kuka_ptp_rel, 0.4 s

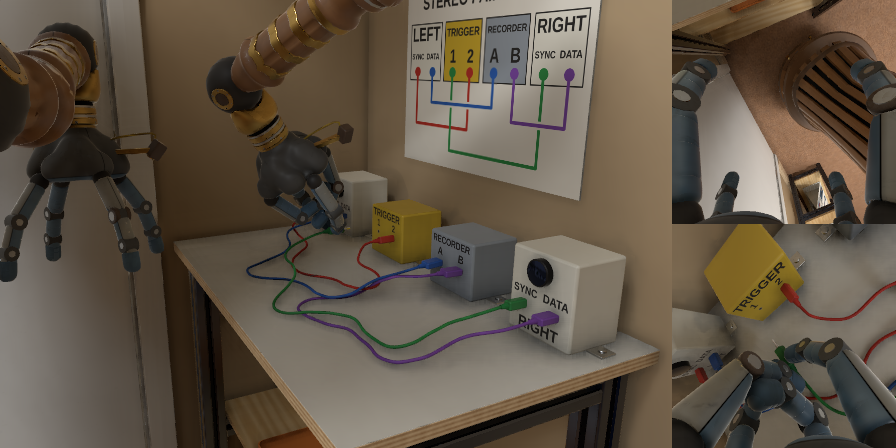R joints 0 74 -118 87 40 -78 -58, 670 116 862, 55 -15 -82, -80 21 -57, 0, tips 0 19 149, 14 1 175, 0 -25 109, -13 1 176. L joints 89 -45 -45 137 -29 -109 36, 313 248 861, -7 -15 -99, 11 -98 14, 195, tips 0 110 179, 110 0 179, 0 -110 179, -110 0 179. Torso joints 464. Base. Camera 1 -575 1127, 68 69 -26, 71 -70 0

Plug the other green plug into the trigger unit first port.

R: PTP_REL {A1 -0.44, A2 -0.61, A3 0.33, A4 -1.69, A5 0.47, A6 -0.86, A7 0.82}
